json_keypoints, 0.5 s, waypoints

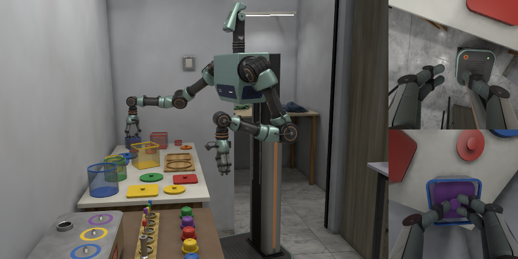R 544 -570 874, 5 3 -100, 96 27 6, 9, tips 0 -13 143, 12 15 146, -12 12 145. L 261 257 853, 0 0 -100, 0 -100 0, 31, tips 0 24 146, 12 -23 147, -12 -23 147. Base. Camera 837 1607 1323, -31 -93 -19, -95 32 -3
{"right": {"points": [537.7, -574.4, 993.5, 529.8, -574.4, 872.9, 557.7, -566.5, 874.6], "thumb": [0.0, -12.7, 143.1], "index": [11.5, 14.6, 145.7], "middle": [-11.5, 12.3, 145.0]}, "left": {"points": [261.5, 257.4, 972.7, 261.4, 232.2, 852.7, 261.4, 282.7, 852.7], "thumb": [0.0, 24.5, 145.7], "index": [11.5, -23.2, 146.6], "middle": [-11.5, -23.2, 146.6]}, "base": [0.0, 0.0, 0.000]}

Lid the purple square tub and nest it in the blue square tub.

{"right": {"points": [537.6, -574.8, 997.4, 525.4, -575.8, 876.5, 561.6, -565.5, 878.7], "thumb": [0.0, -17.2, 143.5], "index": [11.5, 19.1, 146.1], "middle": [-11.5, 16.6, 145.4]}, "left": {"points": [262.1, 257.1, 972.8, 261.9, 231.7, 852.8, 261.9, 282.5, 852.8], "thumb": [0.0, 25.2, 146.2], "index": [11.5, -23.2, 147.0], "middle": [-11.5, -23.2, 147.0]}, "base": [-0.1, 0.2, 0.000]}
